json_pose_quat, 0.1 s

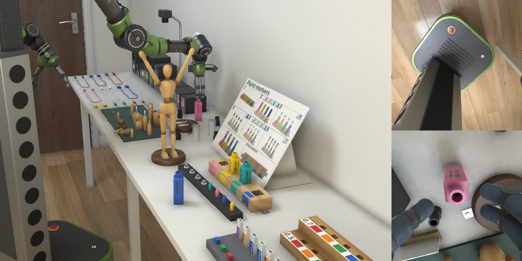R 635 -356 125, -4 -3 -100, -72 -69 5, 46, tips 0 -32 145, 12 31 146, -12 31 147. L 235 160 169, 0 0 -100, 57 -82 0, 126, tips 0 75 145, 12 -74 147, -12 -74 147. Base. Camera -1072 -1516 697, 77 53 -34, 57 -82 1
{"right": {"position": [0.635, -0.356, 0.125], "rotation": [0.023, 0.919, -0.394, -0.010], "gripper": 0.046, "thumb": [0.000, -0.032, 0.145], "index": [0.012, 0.031, 0.146], "middle": [-0.012, 0.031, 0.147]}, "left": {"position": [0.235, 0.160, 0.169], "rotation": [0.002, -0.954, -0.300, 0.001], "gripper": 0.126, "thumb": [0.000, 0.075, 0.145], "index": [0.012, -0.074, 0.147], "middle": [-0.012, -0.074, 0.147]}, "base": [0.000, 0.000, 0.000]}

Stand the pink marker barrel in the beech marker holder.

{"right": {"position": [0.635, -0.356, 0.115]}, "left": {"position": [0.236, 0.160, 0.169]}}
